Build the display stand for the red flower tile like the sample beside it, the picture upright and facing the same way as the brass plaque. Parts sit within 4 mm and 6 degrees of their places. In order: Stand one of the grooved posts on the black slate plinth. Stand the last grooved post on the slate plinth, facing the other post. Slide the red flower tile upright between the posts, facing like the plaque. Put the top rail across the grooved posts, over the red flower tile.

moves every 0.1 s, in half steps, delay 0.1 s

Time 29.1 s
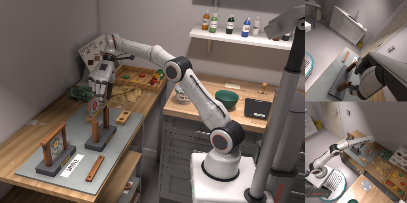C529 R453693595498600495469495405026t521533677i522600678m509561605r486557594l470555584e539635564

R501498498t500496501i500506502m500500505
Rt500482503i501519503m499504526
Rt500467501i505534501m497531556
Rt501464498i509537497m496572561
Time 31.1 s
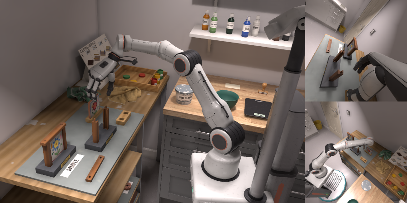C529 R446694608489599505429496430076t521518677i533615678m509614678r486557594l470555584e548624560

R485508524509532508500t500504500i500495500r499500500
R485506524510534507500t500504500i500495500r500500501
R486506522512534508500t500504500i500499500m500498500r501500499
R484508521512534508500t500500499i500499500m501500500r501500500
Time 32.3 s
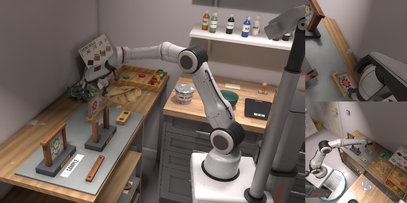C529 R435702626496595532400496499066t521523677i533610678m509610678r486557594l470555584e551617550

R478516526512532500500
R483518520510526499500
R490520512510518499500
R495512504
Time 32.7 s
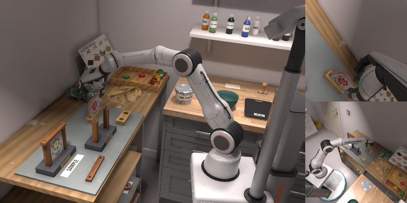C529 R431706632505593537402496521066t521523677i533610678m509610678r486557594l470555584e545621550

hold
R503496499502500501500
hold
hold
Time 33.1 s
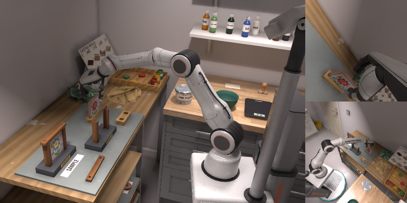C529 R430708633506592540403495525066t521523677i533610678m509610678r486557594l470555584e544621550

R501498498
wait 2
R504514498t500502500i500498500m500498500
R504532498t500505500i500495500m500495500
R503542499i500494500m500495500
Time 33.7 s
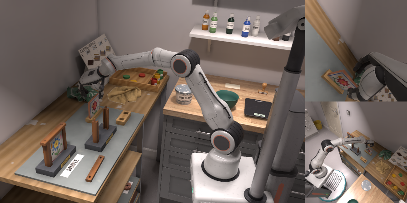C529 R430709633506592540403495525065t521524677i533610678m509610678r486557594l470555584e544621550

R501540498500502500500t500505500i500494500m500495500
R501534498t500504500i500494500m500495500
R501522498t500504500i500494500m500495500
Rt500504500i500494500m500495500
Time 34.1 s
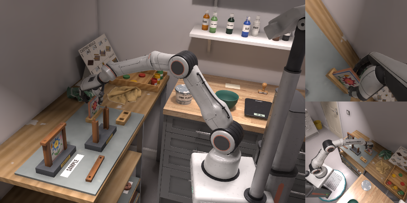C529 R430718633506592540403496526051t522530677i533601678m509603678r486557594l470555584e542624551

R504500498t500505500i500494500m500495500
Rt500505500i500494500m500495500
Rt500505500i500494500m500495500
Rt499505500i500494500m500495500
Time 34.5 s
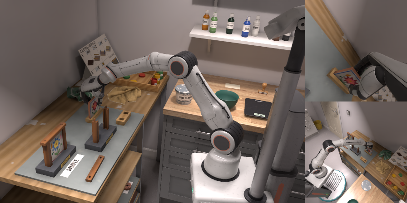C529 R431719633506592540403495526038t522535677i533593678m509596678r486557594l470555584e541624551

Rt499505500i500494500m500495500
R501498498t500506500i500494500m500495500
Rt500506500i500494500m500495500
Rt500506500i500494500m500495500
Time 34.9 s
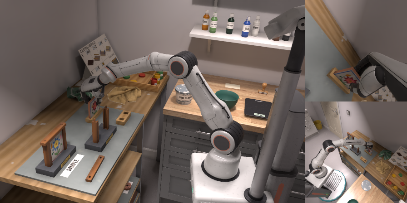C529 R431719633506592540403495526025t521542677i533586678m509589678r486557594l470555584e541624551

Rt500506500i500493500m500495500
Rt500506500i500493500m500495500
Rt500506500i500493500m500495500
Rt500501499i500498499m500495500
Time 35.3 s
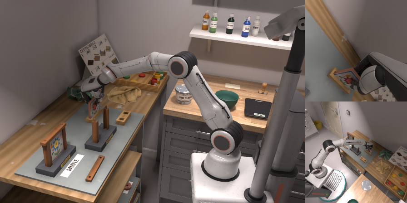C529 R430719633506592540403495526011t521548677i534579679m509583678r486557594l470555584e541624551

Rt500500499m500494500
Rm500494500
Rt501510498i499493498m500499498r499500499
Rt502520494i498489497m500496496r499501496l501501497
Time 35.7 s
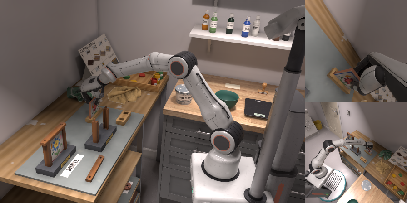C529 R431719633506592540403495526009t521547677i534578679m509577679r486557594l470555584e541624551

Rt503528491i497486495m499492494r500500496l501501496
Rt503528490i496484494m499489495r500500496l501501496
Rr500500496l501501497
Rm499490495r500500496l501501497
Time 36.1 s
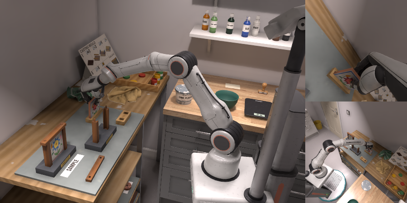C529 R430719633506592540404495526006t521550677i535577679m509578677r486557590l470556580e541624551

Rr500501496l500501497
Rr500501496l500501497
hold
R503496499r500501496l500501497
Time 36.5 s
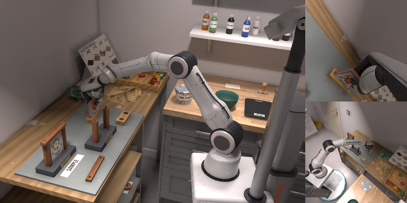C529 R430719633506592540404495526006t521550677i535577679m509577677r486558584l470558576e541624551

R503482499
R502464497
R504442493502498501500i495484494r499502498l500500499
R509430482502498504500
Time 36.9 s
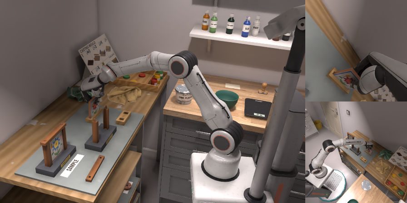C529 R431717633506592540404495526006t522550677i535577679m509577677r486559581l469559573e542623550

R518426461505500508500
R526428441505500510500
R533432426506500513500
R538440422506500513500
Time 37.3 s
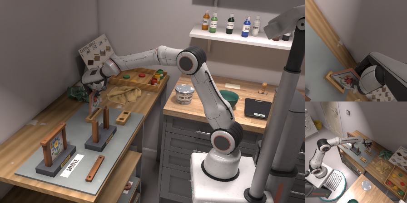C529 R434702626501591542404489525006t521550677i534576679m509578677r486560580l469559573e551614543

R539446418506500513500
R539446418506500513500
R540448416506500513500
R539452418506502513500
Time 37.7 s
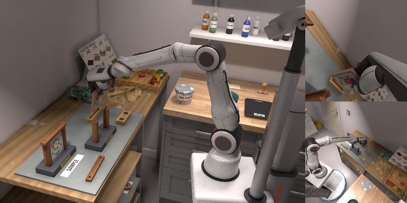C529 R441690609490588547406477523006t521550677i534576679m509578677r486560580l469559573e567605531

R539452413506502513500
R540454416504500512500
R540458416504500512500
R538466420505500510500
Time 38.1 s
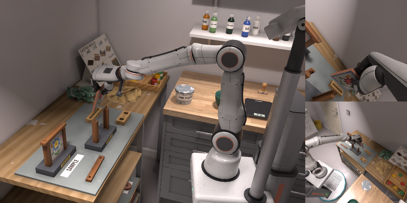C529 R449679591481584551409466522006t521550677i534576679m509578677r486560580l469559573e584600521

R533480431505500508500
R526494445503502507500
R516512468
R506522487500500500500
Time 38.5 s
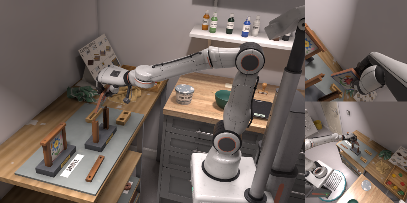C529 R455674576474580554412458521006t521550677i534576679m509578677r486560580l469559573e598600517

R501518498
hold
hold
hold
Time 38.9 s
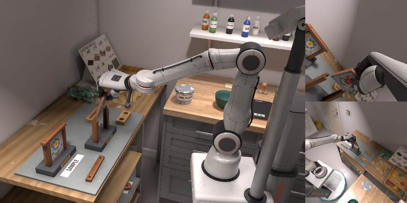C529 R456677574474580555412457521006t520550677i534576679m509578677r486560580l469559573e598600517

hold
hold
R502498501499500502500
hold
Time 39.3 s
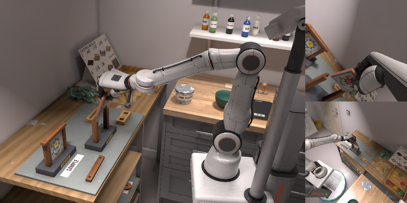C529 R456677574474580554412458521006t520550677i534576679m509578677r486560580l469559573e598600517

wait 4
R502498501
hold
hold
hold
R500504500500504504500
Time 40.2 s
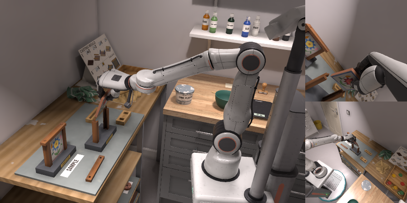C529 R456678575474580554412457521006t520550677i534576679m509578677r486560580l469559573e598600517

R500512500497508508500
R500514500
R502512501
R504510505
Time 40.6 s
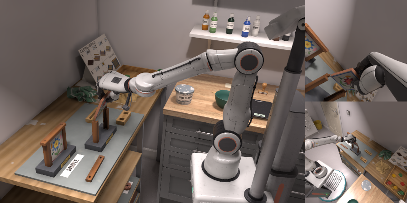C529 R456680575473580554414455525006t520550677i534576679m509578677r486560580l469559573e596600517

R506508506503498499500
R505504503503496499500
R504504500502494501500
R505504496500494500500
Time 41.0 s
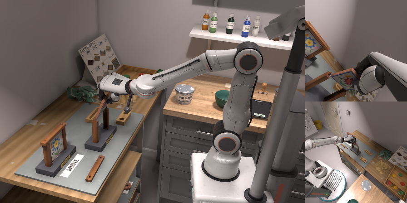C529 R456682575472579554414455522006t520550677i534576679m509578677r486560580l469559573e596600517

R506502494497494501500
R505500496494496501500
R503500499493498503500
R503500502493502503500
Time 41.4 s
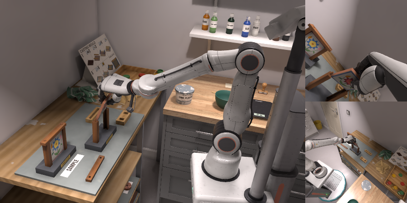C529 R457684574470581551413455521006t520550677i534576679m509578677r486560580l469559573e597600517

R505500503494506501500
R505498503497508501500
R503500502498508499500
R494500506497506491500
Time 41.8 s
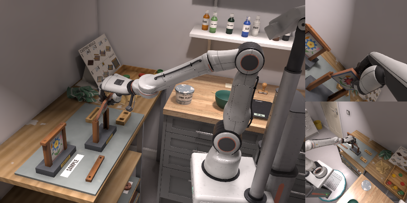C529 R457684575471582550415455526006t520550677i534576679m509578677r486560580l469559573e597600517

R485500509495504482500
R476502511494500477500t505527491r500501499
R475504510494500477500
R475508510491500477500
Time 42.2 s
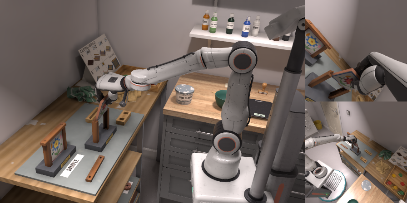C529 R454685577484587547410468529006t520550677i534576679m509578677r486561579l469559572e591600518

R473516509491498473500
R477518506492498476500
R487510501
R497496501499500497500
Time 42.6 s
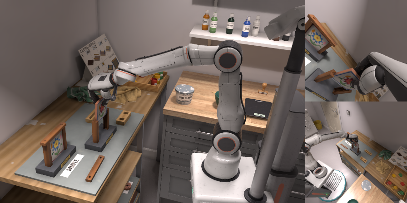C529 R449689578500591541406486531006t521550677i534576679m509578678r486561579l469559572e579601521

hold
hold
R497510501499498497500
R493528503498498492500
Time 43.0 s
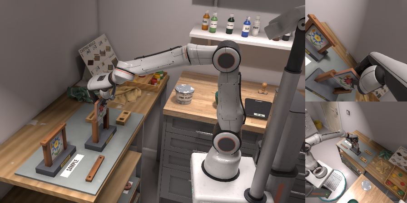C529 R449689578500591541406487530006t521550677i534576679m509578678r486561579l469559572e578601522

R496544502498500492500
R500554500
R503558499
R503556499
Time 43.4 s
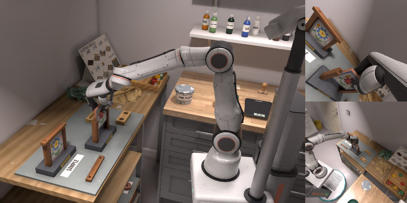C529 R448699578505592540405492530006t521550677i534576679m509578678r486561579l469559572e572602523

R503550499
R503540499
R503528499
R503518499
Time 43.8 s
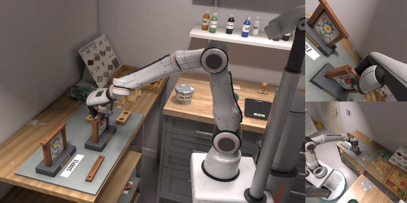C529 R448710578505592540405492530006t521550677i534577679m509578678r486561579l469559572e567604524

R501508498
R503506499
hold
hold
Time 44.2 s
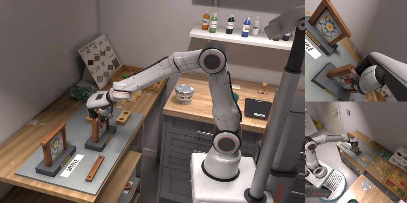C529 R448713578504592540405491530006t521550677i534576679m509578678r486561579l469559572e566604525

R503500499t504521493i497488495m499492496
R502498501t501507498i499496499m500497499
R502496501t500499500i500501500m500501500
R503492499t500499500i500501500m500501500
R503478499t500499500i500502500m500502500
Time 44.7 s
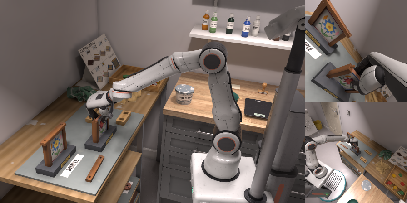C529 R448713579504592540405491530010t521548677i534578679m509580678r486561579l469559572e566604525

R503464499t500498500i500502500m500502500
R503452499t500495500i500508500m500505500r500499502l500499502
R503448499t501491500i499513499m500510500
R500456500t501488500i499516499m500515500r500498508l501498507
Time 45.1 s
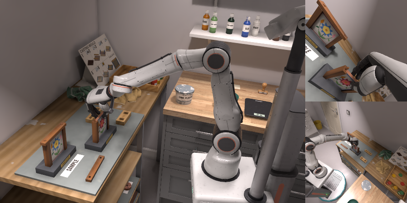C529 R448705578504592540405491530019t520544677i534584679m509584678r486560580l468558573e569603524

R500466500t501485500i500516499m500517500r500498506l501499504
R502484501t500490500i500511500l502497505
Rt500496500r500498505l501498504
Rl501498504
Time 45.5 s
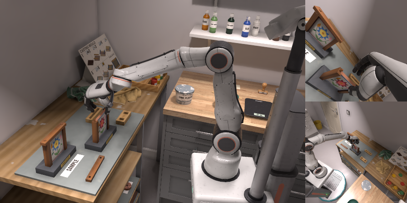C529 R448699578504592540405491530052t521529677i534602678m509603678r486558587l470555580e572602523

R503498499r500500503l501500503
Rr500500503
Rr500501502l500501502
Rt500499500i500502500m500499499
Rt500490501i498514502m499486492r500500501
Rt500474502i495526502m498469471
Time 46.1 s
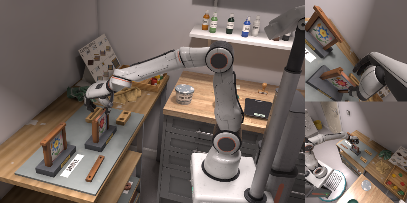C529 R448699578504592540405491530053t521529677i533604678m509603678r486557593l470555585e572602523

Rt500465500i491535499m500462443
Rt500467497i492529496m502476446
Ri494516496
Rm500498490
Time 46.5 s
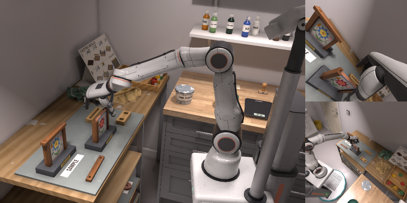C529 R448699578504592540405491530088t521493677i525643678m508561620r486557594l470555585e572602523

Rm500501494
Rm500502495
R501492498t500511502i499489502
R499476497t500517502i499483502
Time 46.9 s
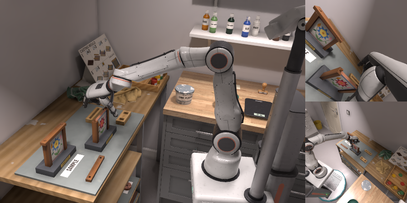C529 R448699578504592540405491530099t521484675i522648676m509562607r486557594l470555585e572602523

R499468487t500516501i500485501
R496470466498498499500t500511500i500489500
R493486445498496499500t500511500i500489500
R487510428498496499500t500506500i500489500
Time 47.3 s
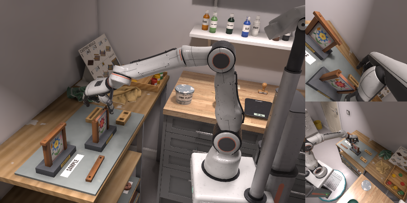C529 R448694575504592539405492530071t521504677i521629678m509562606r486557594l470555585e573602522

R487534418498496499500t500507500i500496500m500500499r500500499l501500499
R486546415498496499500t500500499r500501500l501500500
R488550419497496498500t500503500i500499500
R490552420497496498500t500504500i500495500
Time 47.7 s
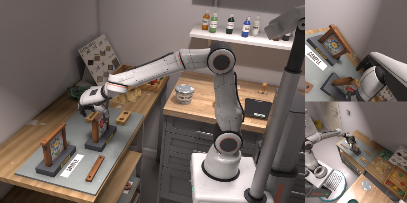C529 R444700558504592539404493527058t521512677i521620678m509562605r486557593l470555584e571603520

R493552419497494498500t501515500i501485499m500500496r500500496l500501497
R497552420498494499500t500502500i500499500m500500501r499500500l499500500
R507552419498494499500i500505500m500500502l500500501
R518552421497496498500r500500502
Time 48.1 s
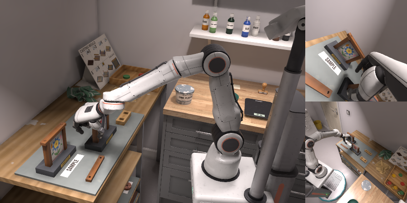C529 R442711540504592538403495523044t522521677i522610678m509562603r486557592l470556583e565604517

R531550427497496498500
R537548438t500499500
R536544455498496499500
R523536475
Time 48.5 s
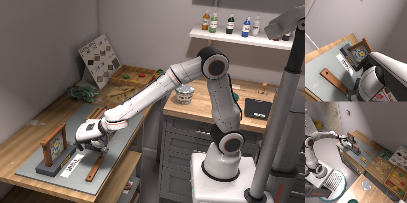C529 R448723524504593538402496521053t521515677i522618678m509562606r486557594l470556585e563605513

R511526490
R503512499496500500500
hold
hold
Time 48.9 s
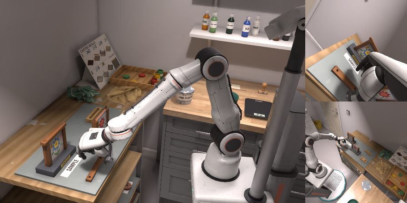C529 R450729520504593537402497519054t521515677i522618678m509562606r486557594l470556585e562605512

R502498501500500500500
hold
hold
R502504501t500506500i500495500
R502508501t500511500i500490500
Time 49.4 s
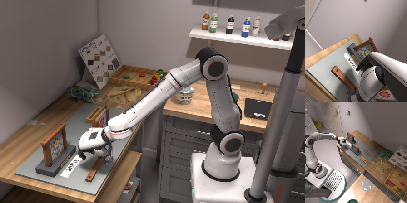C529 R450729520504593536402497520053t521515677i522617678m509562606r486557594l470556585e562605512

R502512501t500512500i500488500
R502512501t500511500i500488500
R504514500t500509500i500490500
R503516499t500507500i500495500
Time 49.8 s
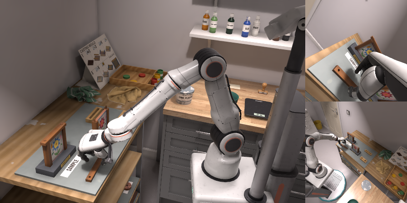C529 R450732520504593536402497520032t521529677i522603678m509562606r486557594l470556585e560606511

R502516501t500503500i500497500
R502514501i500497499
R502514501t501508498i501489498m500500497r500500498l500500498
R502514501t500502500i500497500m500500499r499500500l501500500
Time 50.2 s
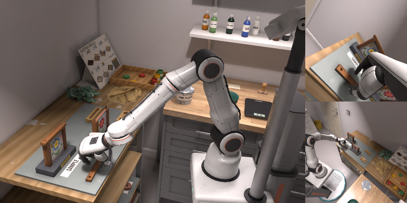C529 R450735520504593536402497520024t521534677i522597678m509562605r486557594l470556585e558607511

R502514501t500508499i500493499m500500498r500500498l500500498
R502512501t499497501i499505501m500500502r500500501l500500501
R502508501
R502506501
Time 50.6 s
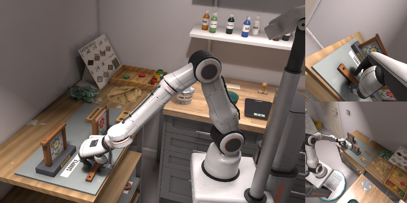C529 R450739520504593536402497520018t521538676i522595678m509562605r486557593l469556584e556608511

R502504501
R502504501
hold
Rt501499500
hold
Rt502499500
Rt502502500i500497500
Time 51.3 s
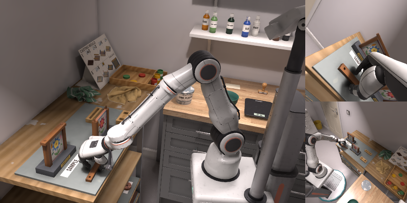C529 R450739520504593536402497520023t520536676i522597678m509562606r486557594l469556585e555608510

Rt501504500i499495500
Ri499495500
Rt501504500i500494500
Rt501505500i500494500
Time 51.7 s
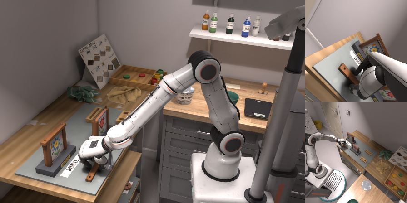C529 R450739520505593536402497520019t520537677i521592678m509562605r486557594l469556585e555608510

Rt501505500i500494500
Rt501506500i501494500
Rt501507500i501493500
Rt501508500i501493500
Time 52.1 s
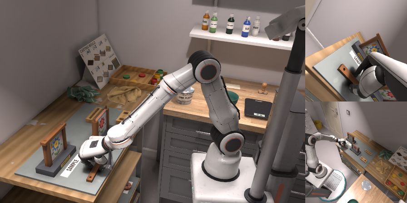C529 R450739520505593536402497520014t520538677i522585679m509562605r486557594l469556585e555608510

Rt501506499i500498499
Rt502509498i501494498m500500499r500500499l501500499
Rt502514496i501490496m500500495r500500496l501500496
Rt503518496i502487496
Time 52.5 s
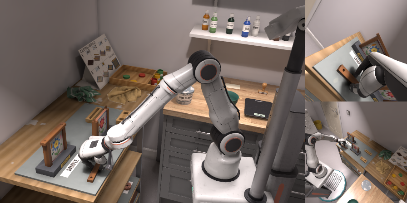C529 R450739520505593536402497520012t520539678i523582678m509562605r486557593l470556584e555608510

Rt503517496m500500495r500500496l501501496
Rm500500496r500500496l501501496
Rm500500496r500501496
Rm500500496r500501496l500501497
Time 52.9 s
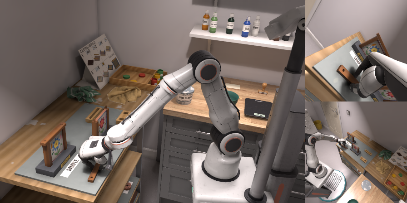C529 R451739520505593536402497520011t520539677i523581678m509563598r486557587l470557578e555608510

R500500504m500500496r500501496l500501497
R501486506m500500496r500501496l500501497
R501466506m500500496r499501497l500501497
R504440512500502500500t502512497i501491497m500500496r499501497
